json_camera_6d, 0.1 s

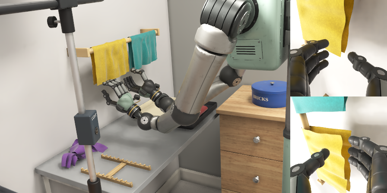R -69 -104 1564, -74 -62 28, -40 73 55, 35, tips 0 -27 144, 23 27 146, 0 26 146, -23 26 146. L -169 -37 1417, -74 -61 27, -40 73 56, 36, tips 0 27 144, 23 -27 146, 0 -26 146, -23 -27 146. Base. Camera 1393, -9 -95 -31
{"right": {"position": [-0.069, -0.104, 1.564], "rotation": [0.543, -0.294, 0.786, -0.403, 0.730, 0.552], "gripper": 0.035, "thumb": [0.000, -0.027, 0.144], "index": [0.023, 0.027, 0.146], "middle": [0.000, 0.026, 0.146], "ring": [-0.023, 0.026, 0.146]}, "left": {"position": [-0.169, -0.037, 1.417], "rotation": [0.536, -0.309, 0.786, -0.399, 0.727, 0.558], "gripper": 0.036, "thumb": [0.000, 0.027, 0.144], "index": [0.023, -0.027, 0.146], "middle": [0.000, -0.026, 0.146], "ring": [-0.023, -0.027, 0.146]}, "base": [0.000, 0.000, 0.000]}

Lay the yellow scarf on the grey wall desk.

{"right": {"position": [-0.077, -0.112, 1.567], "rotation": [0.544, -0.289, 0.788, -0.413, 0.725, 0.551], "gripper": 0.035, "thumb": [0.000, -0.028, 0.145], "index": [0.023, 0.026, 0.146], "middle": [0.000, 0.026, 0.147], "ring": [-0.023, 0.026, 0.147]}, "left": {"position": [-0.179, -0.046, 1.421], "rotation": [0.537, -0.304, 0.787, -0.409, 0.722, 0.558], "gripper": 0.030, "thumb": [0.000, 0.023, 0.143], "index": [0.023, -0.024, 0.145], "middle": [0.000, -0.022, 0.145], "ring": [-0.023, -0.023, 0.145]}, "base": [0.000, 0.000, 0.000]}
